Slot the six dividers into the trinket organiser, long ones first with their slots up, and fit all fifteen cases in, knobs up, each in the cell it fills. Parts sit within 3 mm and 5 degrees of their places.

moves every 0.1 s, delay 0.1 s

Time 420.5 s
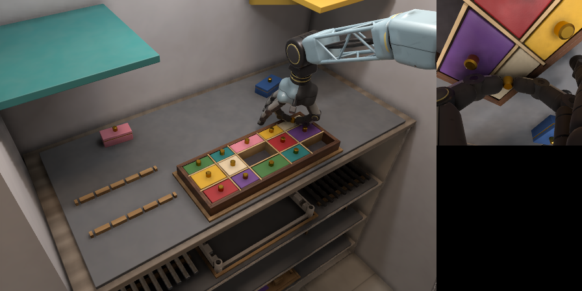C543 R561686482503599515407497536013t500479657i530595676m500515660r470595676e605570377

R500500500t500492501i500517491m500510500r500519490
Ri500517490m500506500r500523486
Rt500495502i500516489r500515490
Ri500513490r500511491
R500498500500501500500i500511491r500508493
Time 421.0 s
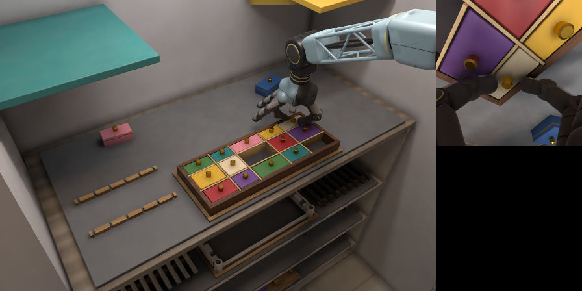C543 R561686482503599515407497536029t500472657i530615665m500524660r470617664e605570377

R499491501499504500500i500507494r500505496
R496484502498509501500r500504496
R488484505497518502500t500502500e487507503
R481488508496525503500t500504499i500501499r500502498
R476494510495528503500
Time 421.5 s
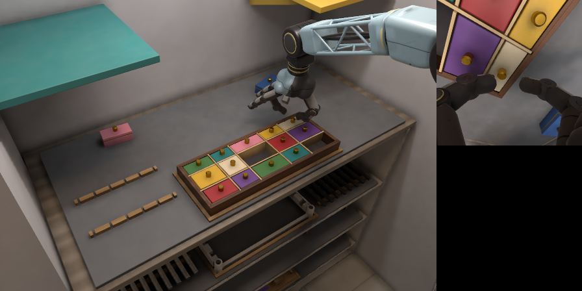C543 R558680483503599511416497554030t500471659i530624658m500524660r470624657e603571377

R478495511495529504500
R477497511496529505500
R476498511496529505500
R477499512497529505500
R478500513498529506500
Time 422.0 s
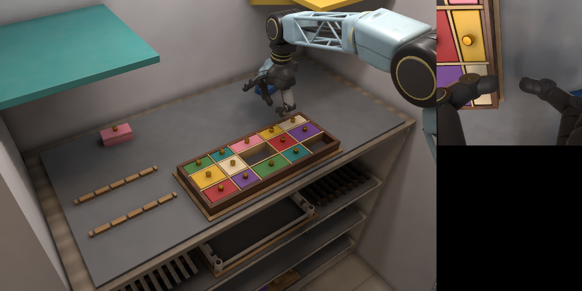C543 R545678489499600502456498590027t500474658i530624657m500524660r470625657e593580385

R479500513499529507500
R480500515499529507500
R482501516500528507500
R484500518501528506500
R488499520501529506500
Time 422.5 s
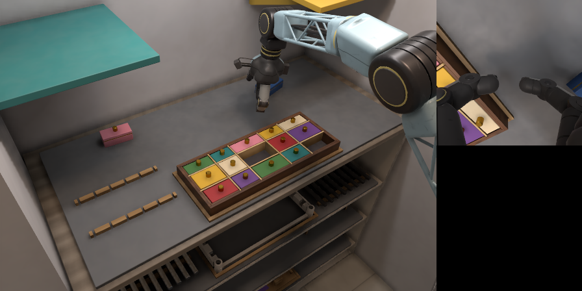C543 R534678497488599503509498600027t500474658i530624657m500524660r470625657e587587390

R491500523502529507500
R496500524503529507500
R501500524504529506500
R504500524504529505500
R508500523505529505500
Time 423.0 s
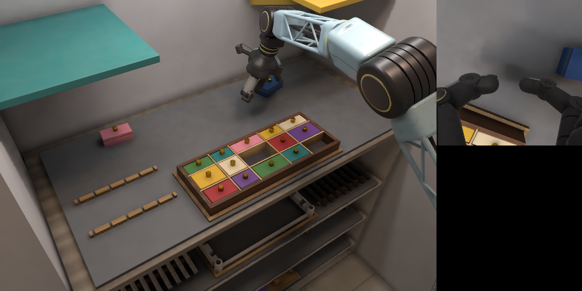C543 R531678510482597515560498580027t500474658i530624657m500524660r470625657e583591392

R510501522505529504500
R511501521506529504500e485506492
R512501521506529503500e482508491
R513501520507529502500
R513501520507529501500
